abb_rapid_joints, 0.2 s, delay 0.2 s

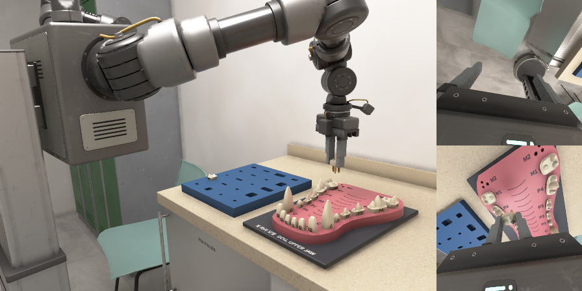R joints 111 40 -127 89 -67 17 -24, 562 -379 135, 0 1 -100, -33 -95 -1, 28. L joints -23 130 19 118 -63 27 140, 413 457 268, 0 0 -100, 0 -100 0, 110. Torso joints 811. Base. Camera -233 -853 400, 62 75 -23, 76 -65 -5
T_ROB_R: MoveAbsJ [111.1,40.2,-126.7,89.2,-67.3,16.7,-23.8], vmax, fine, tool0;
T_ROB_R: g_MoveTo 28.0;
T_ROB_L: MoveAbsJ [-22.7,130.2,19.0,118.2,-63.2,27.4,139.6], vmax, fine, tool0;
T_ROB_L: g_MoveTo 110.0;
Set_torso [811.4];
Set_base [0.0,0.0,0.0];

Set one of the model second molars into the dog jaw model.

T_ROB_R: MoveAbsJ [106.7,38.4,-129.7,66.9,-67.8,22.9,-60.2], vmax, fine, tool0;
T_ROB_R: g_MoveTo 0.0;
T_ROB_L: MoveAbsJ [-22.8,130.2,19.0,118.2,-63.1,27.3,139.6], vmax, fine, tool0;
